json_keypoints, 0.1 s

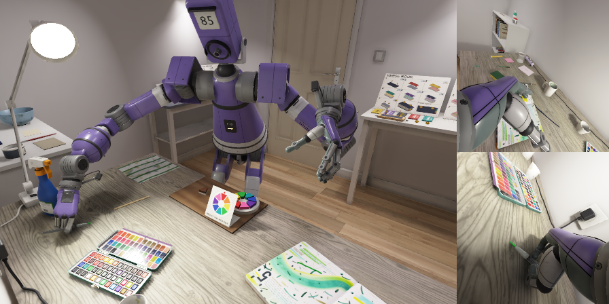R 588 -412 748, 16 -23 -96, 82 57 0, 5, tips 17 32 107, 18 59 108, 6 44 67, -10 41 60. L 483 324 1057, 47 -62 -62, -69 -70 18, 96, tips 15 12 123, 21 -106 124, 4 -106 125, -13 -107 122. Base. Camera 1103 312 1342, -88 -27 -40, -29 96 -1
{"right": {"points": [569.1, -384.0, 863.7, 577.9, -418.7, 748.5, 598.4, -404.5, 748.4], "thumb": [16.7, 31.8, 106.8], "index": [18.3, 59.3, 108.1], "middle": [6.0, 44.2, 67.4], "ring": [-9.9, 41.1, 60.2]}, "left": {"points": [426.6, 399.4, 1132.0, 443.1, 283.9, 1067.6, 523.5, 365.1, 1047.1], "thumb": [15.0, 12.0, 123.1], "index": [21.1, -105.7, 124.2], "middle": [4.0, -106.2, 125.3], "ring": [-12.6, -106.9, 121.5]}, "base": [0.0, 0.0, 0.000]}

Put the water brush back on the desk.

{"right": {"points": [568.9, -383.6, 866.2, 575.3, -419.9, 750.9, 600.6, -402.3, 750.9], "thumb": [16.8, 25.8, 107.9], "index": [17.3, 66.3, 108.1], "middle": [5.9, 44.2, 68.5], "ring": [-9.9, 41.0, 61.2]}, "left": {"points": [426.7, 399.3, 1132.0, 443.2, 283.9, 1067.5, 523.6, 365.0, 1047.1]}, "base": [0.1, 0.2, 0.000]}
